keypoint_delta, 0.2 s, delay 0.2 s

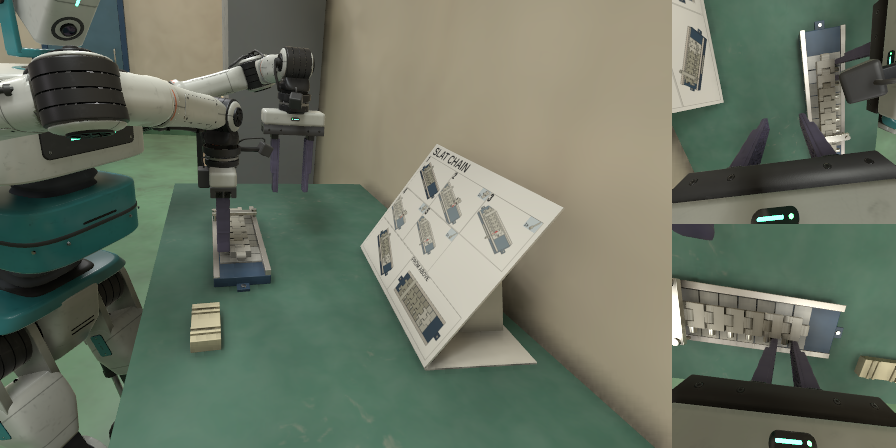R -202 368 760, 0 100 0, 28 0 -96, 24. L -81 270 877, 0 100 0, -96 0 -28, 56. Base. Camera 418, 3 37 93, 100 -9 0

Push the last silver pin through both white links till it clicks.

R490442470 L500500500500500500500500500 B500500500
